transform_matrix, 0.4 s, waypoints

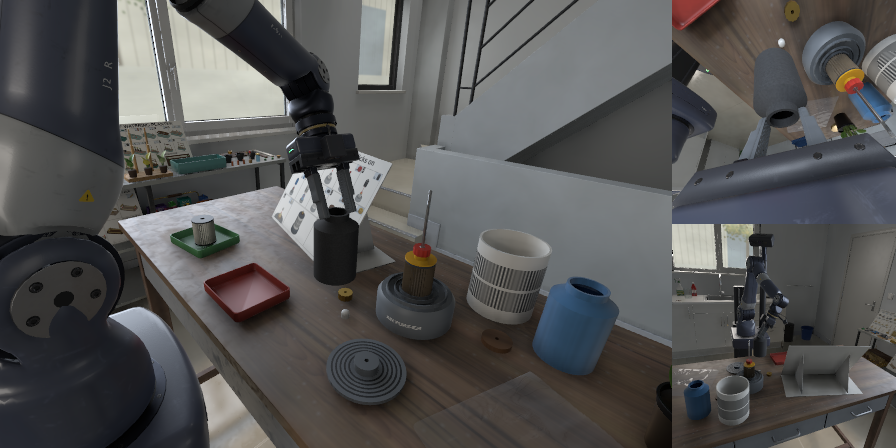R 445 30 236, -5 -47 -88, 100 -10 0, 43. Base. Camera 104 -372 438, 59 70 -40, 77 -64 3
matrix: 0.087 0.995 -0.047 0.445 0.874 -0.099 -0.475 0.030 -0.477 0.000 -0.879 0.236; gripper: 0.043
base: 0.000 0.000 0.000

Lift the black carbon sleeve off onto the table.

matrix: 0.079 0.996 -0.042 0.400 0.878 -0.090 -0.471 0.058 -0.473 0.000 -0.881 0.159; gripper: 0.037
